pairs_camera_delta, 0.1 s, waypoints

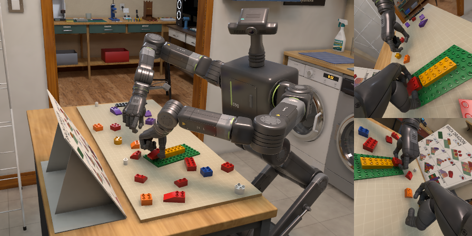R -154 53 1499, -5 93 35, -26 33 -91, 15, tips 17 26 106, 17 69 107, 6 43 74, -10 40 66, -21 39 60. L -77 135 1361, -4 93 35, 60 30 -74, 15, tips 17 -25 107, 17 -67 108, 6 -44 65, -10 -41 58, -21 -41 53. Base. Camera 642, 4 -93 -35

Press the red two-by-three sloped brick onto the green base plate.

R: position x=+0 y=+0 z=+0 rotation rx=+0.0 ry=+0.2 rz=-0.3 grip=-1 thumb thumb_x=+0 thumb_y=+0 thumb_z=+0 index index_x=+0 index_y=+0 index_z=+1 middle middle_x=+0 middle_y=+0 middle_z=+0 ring ring_x=+0 ring_y=+0 ring_z=+0 little little_x=+0 little_y=+0 little_z=+0 | L: position x=+0 y=-1 z=+0 rotation rx=-0.4 ry=-0.6 rz=+0.2 grip=-14 thumb thumb_x=+1 thumb_y=-13 thumb_z=-5 index index_x=+2 index_y=+13 index_z=-6 middle middle_x=+0 middle_y=+0 middle_z=-2 ring ring_x=+0 ring_y=+0 ring_z=-2 little little_x=+0 little_y=+0 little_z=-1 | base forward=+0 left=+0 turn_left=-0.1
